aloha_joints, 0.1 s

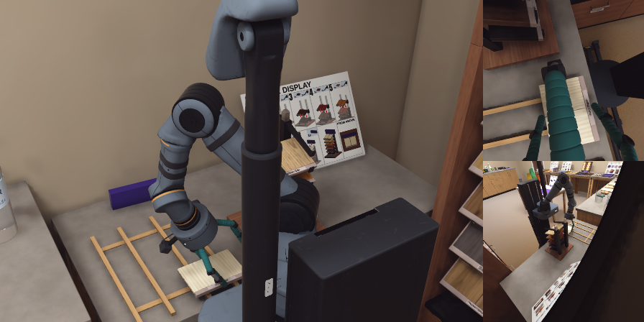R joints 29 -76 36 132 -44 43 126, 393 -10 48, 1 -46 -89, -86 -45 23, 126. Torso joints 704. Base. Camera -566 495 1037, 73 -43 -53, -51 -86 0
[0.513, -1.323, 0.636, 2.301, -0.764, 0.743, 2.191, 0.99, 0.704, 0.000, 0.000, 0.000]

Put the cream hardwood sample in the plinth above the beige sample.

[0.491, -1.286, 0.494, 2.333, -0.747, 0.851, 2.078, 0.95, 0.704, 0.000, 0.000, 0.000]
